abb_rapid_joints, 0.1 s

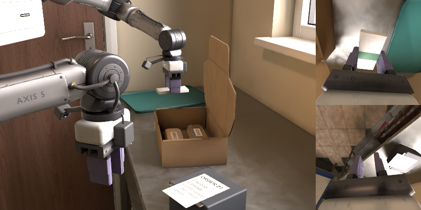R joints 44 51 -57 112 63 -95 59, 454 -273 163, 0 0 -100, 12 99 0, 30. L joints 30 76 -55 109 69 -72 62, 388 451 116, 1 0 -100, -48 87 0, 48. Torso joints 393. Base. Camera 704 -791 466, -27 91 -31, 96 28 -2
T_ROB_R: MoveAbsJ [44.0,51.3,-56.5,112.3,63.3,-95.2,58.5], vmax, fine, tool0;
T_ROB_R: g_MoveTo 29.8;
T_ROB_L: MoveAbsJ [30.1,75.9,-55.1,109.5,69.5,-71.7,61.6], vmax, fine, tool0;
T_ROB_L: g_MoveTo 48.2;
Set_torso [393.0];
Set_base [0.0,0.0,0.0];

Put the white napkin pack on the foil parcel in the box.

T_ROB_R: MoveAbsJ [44.0,51.3,-56.5,112.2,63.2,-95.1,58.4], vmax, fine, tool0;
T_ROB_L: MoveAbsJ [33.5,69.8,-56.1,111.8,66.2,-77.5,65.5], vmax, fine, tool0;
T_ROB_L: g_MoveTo 44.4;
Set_torso [394.0];
Set_base [0.0,-0.1,0.0];
